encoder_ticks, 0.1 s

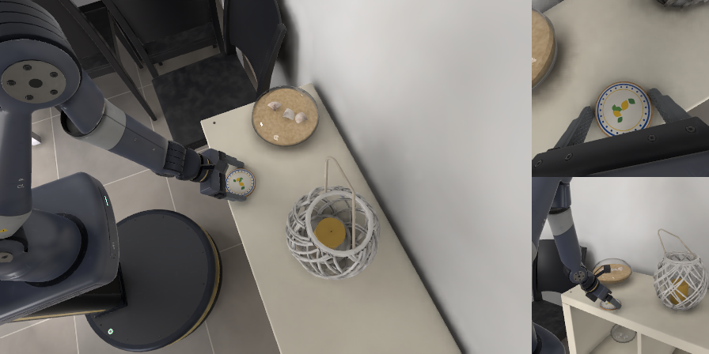R joints -13 55 112 -139 27 -14, 511 37 16, 59 -17 -79, -27 -96 0, 91. Torso joints 505. Camera 511 -269 765, 9 36 -93, 93 -36 -5
1897,2668,3325,471,2359,1884,91,505

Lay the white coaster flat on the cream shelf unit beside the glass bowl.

1898,2669,3326,468,2360,1886,49,505
